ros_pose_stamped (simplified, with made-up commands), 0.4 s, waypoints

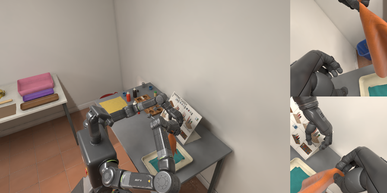R 459 -154 397, 17 3 -98, 97 17 17, 0, tips 16 47 121, 21 58 125, 4 54 123, -13 52 121, -27 54 109. L 575 -49 315, 7 -22 -97, -31 92 -23, 31, tips 15 -24 124, 21 -70 125, 4 -70 126, -13 -71 122, -28 -72 109. Base. Camera -76 -811 1281, 38 72 -58, 87 -49 -2
right_pose: {position: {x: 0.4595, y: -0.1542, z: 0.3974}, orientation: {x: 0.639, y: 0.764, z: 0.068, w: 0.055}}
right_gripper: {position: 0.0000}
right_thumb: {thumb_x: 0.0160, thumb_y: 0.0468, thumb_z: 0.1206}
right_index: {index_x: 0.0206, index_y: 0.0580, index_z: 0.1253}
right_middle: {middle_x: 0.0038, middle_y: 0.0536, middle_z: 0.1234}
right_ring: {ring_x: -0.0126, ring_y: 0.0517, ring_z: 0.1214}
right_little: {little_x: -0.0272, little_y: 0.0541, little_z: 0.1094}
left_pose: {position: {x: 0.5747, y: -0.0486, z: 0.3145}, orientation: {x: -0.160, y: 0.980, z: -0.114, w: 0.019}}
left_gripper: {position: 0.0313}
left_thumb: {thumb_x: 0.0146, thumb_y: -0.0238, thumb_z: 0.1244}
left_index: {index_x: 0.0209, index_y: -0.0702, index_z: 0.1253}
left_middle: {middle_x: 0.0041, middle_y: -0.0700, middle_z: 0.1256}
left_ring: {ring_x: -0.0127, ring_y: -0.0705, ring_z: 0.1218}
left_little: {little_x: -0.0277, little_y: -0.0725, little_z: 0.1092}
base: {forward: 0.0000, left: 0.0000, turn_left: 0.000}

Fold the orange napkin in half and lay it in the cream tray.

right_pose: {position: {x: 0.4595, y: -0.1543, z: 0.3975}, orientation: {x: 0.639, y: 0.764, z: 0.067, w: 0.054}}
right_thumb: {thumb_x: 0.0164, thumb_y: 0.0523, thumb_z: 0.1187}
right_index: {index_x: 0.0201, index_y: 0.0482, index_z: 0.1217}
right_middle: {middle_x: 0.0039, middle_y: 0.0526, middle_z: 0.1230}
right_ring: {ring_x: -0.0126, ring_y: 0.0518, ring_z: 0.1214}
right_little: {little_x: -0.0271, little_y: 0.0540, little_z: 0.1094}
left_pose: {position: {x: 0.5747, y: -0.0488, z: 0.3145}, orientation: {x: -0.160, y: 0.980, z: -0.114, w: 0.019}}
left_gripper: {position: 0.0312}
left_thumb: {thumb_x: 0.0148, thumb_y: -0.0236, thumb_z: 0.1244}
left_index: {index_x: 0.0208, index_y: -0.0703, index_z: 0.1253}
left_middle: {middle_x: 0.0042, middle_y: -0.0701, middle_z: 0.1255}
left_ring: {ring_x: -0.0126, ring_y: -0.0706, ring_z: 0.1217}
left_little: {little_x: -0.0277, little_y: -0.0727, little_z: 0.1092}
base: {forward: 0.0000, left: 0.0001, turn_left: 0.000}
